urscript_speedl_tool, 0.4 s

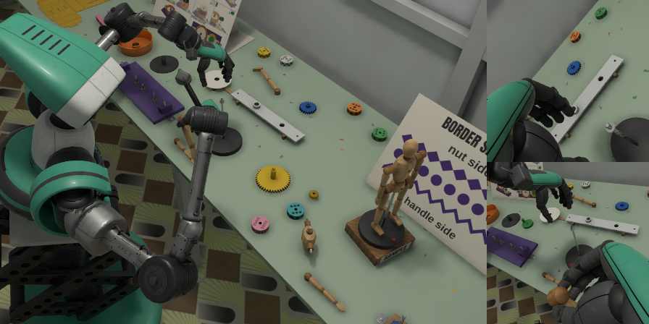R -140 810 873, -65 68 33, 59 18 79, 12, tips 15 31 125, 21 61 126, 4 56 125, -12 52 122, -27 54 109. L -82 896 1141, 0 100 1, -93 0 -37, 53, tips 15 -13 125, 21 -81 127, 4 -81 126, -13 -82 122, -29 -81 111. Base. Camera 1126, 0 74 67, 100 0 0

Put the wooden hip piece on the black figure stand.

speedl(in_tool([0.000, 0.000, 0.000, 0.00, 0.00, 0.00]), a=5) # right
rq_move(254) # right
set_thumb([0.000, 0.000, 0.000]) # right
set_index([0.000, 0.000, 0.000]) # right
set_middle([0.000, 0.000, 0.000]) # right
set_ring([0.000, 0.000, 0.000]) # right
set_little([0.000, 0.000, 0.000]) # right
speedl(in_tool([-0.266, 0.033, 0.048, -0.01, 0.01, -0.39]), a=5) # left
rq_move(87) # left
set_thumb([0.000, 0.000, 0.000]) # left
set_index([0.000, -0.003, 0.000]) # left
set_middle([0.000, 0.000, 0.000]) # left
set_ring([0.000, 0.000, 0.000]) # left
set_little([0.003, -0.012, -0.002]) # left
set_base([0.000, 0.000, 0.000])
